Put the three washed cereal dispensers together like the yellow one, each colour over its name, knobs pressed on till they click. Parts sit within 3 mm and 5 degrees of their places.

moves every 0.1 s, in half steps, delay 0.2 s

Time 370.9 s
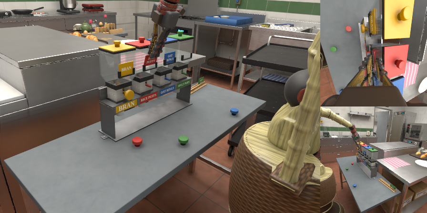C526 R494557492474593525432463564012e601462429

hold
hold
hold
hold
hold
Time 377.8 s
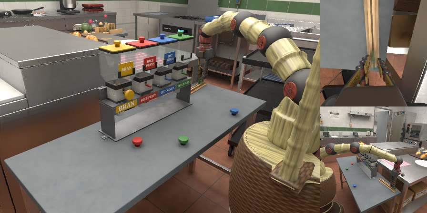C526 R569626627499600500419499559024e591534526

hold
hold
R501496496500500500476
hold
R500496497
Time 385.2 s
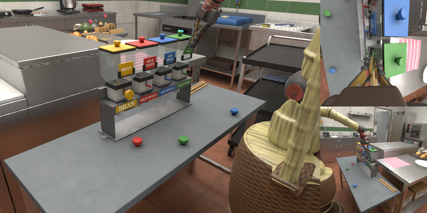C526 R537558540465592519432461562003e605463438

R499500496507504493500
R499502496506504492500
R499500496504504493500
R497502497
R499502499500502497500
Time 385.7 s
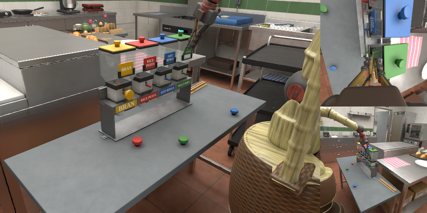C526 R536559539472593525432462563003e605462436

hold
R501500499499500499500
hold
hold
R501500499501500499510
R501500499501500499506
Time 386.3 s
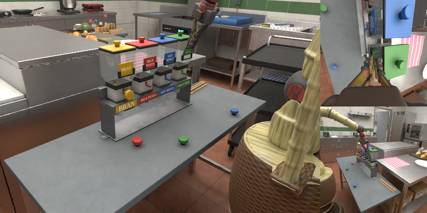C526 R536559539473593525432463563003e604462437

hold
hold
hold
hold
hold
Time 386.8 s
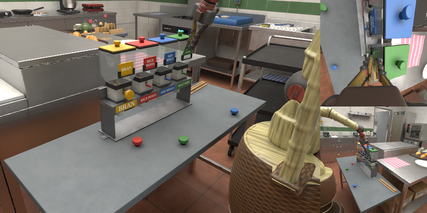C526 R536560539474593525432464563012e604463437

R503494497
R503492497
R506488497
R507484496
R509484494
R507484493
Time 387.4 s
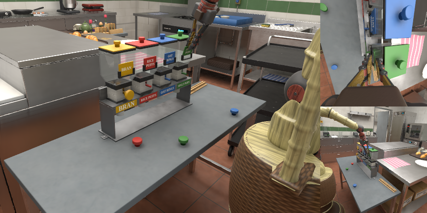C526 R536558539473593525432463563012e605462435

R506486494
R504490496
R504494499
hold
hold
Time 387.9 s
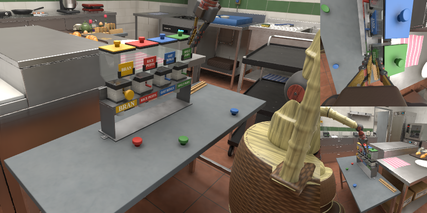C526 R537556538474593525432463563012e606462434

R501496499
hold
hold
hold
hold
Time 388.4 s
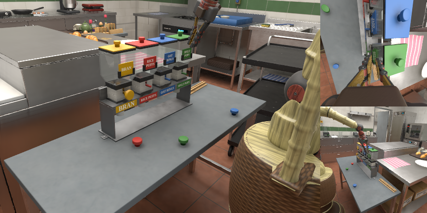C526 R537556538474593525432463563012e606462434

hold
hold
R510506496497502500500
R520518495494506500500
R535536494492514500500
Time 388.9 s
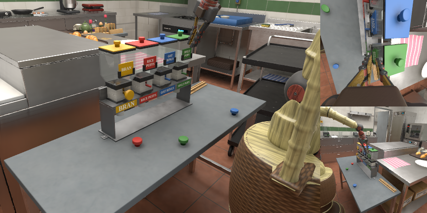C526 R538556538474593525432464564012e606462434

R548552492490520498500
R562570487486524497500
R570580486485528496540
R574584484485530496540
R574584484486530494540
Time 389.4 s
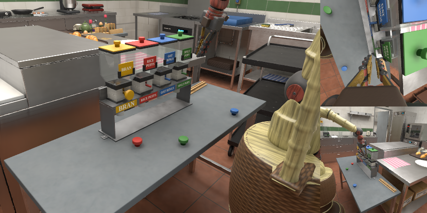C526 R550571536479596519444472578012e606463436

R577584484486530494540
R577584484486530494540
R575584486487530493540
R574584484487530493500
R572584486489532491500
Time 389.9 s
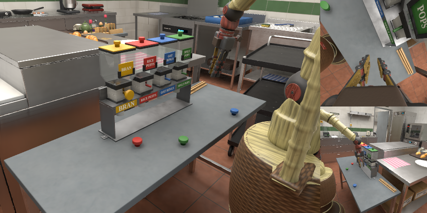C526 R569593532487598511465485593034e605466443

R574584484489532491500
R572584483489530491500
R571582484490530490500
R565574487492528491500
R557562490494524491500
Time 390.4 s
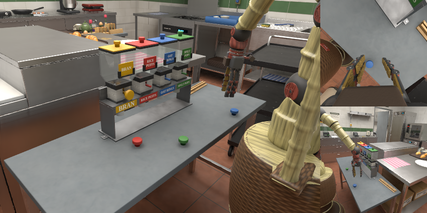C526 R587615529495600503491496600058e605471456

R541544491496518493500
R526528492497510494500
R511510497
hold
R500496497500502500500
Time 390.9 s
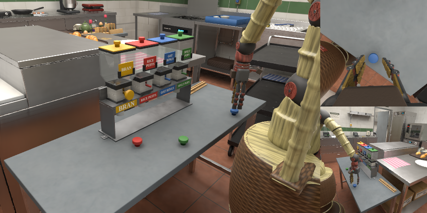C526 R596627527500600500504500600058e606475464

hold
hold
hold
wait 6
R499502496
R499508496
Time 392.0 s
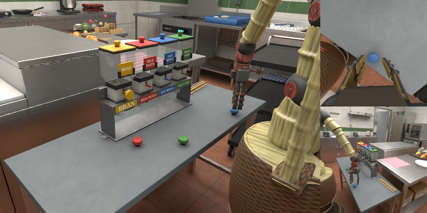C526 R596627527500600500505500600058e606475464

R499518496501500499500
R499524499
R497528497
R499526499
R500520497
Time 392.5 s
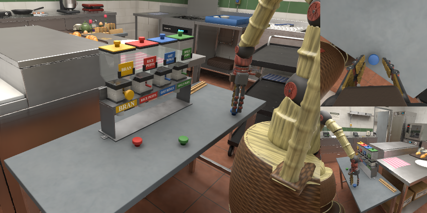C526 R596632527500600500505500600058e605478467

R500512497
hold
R500498497
R501496499500500500473
hold
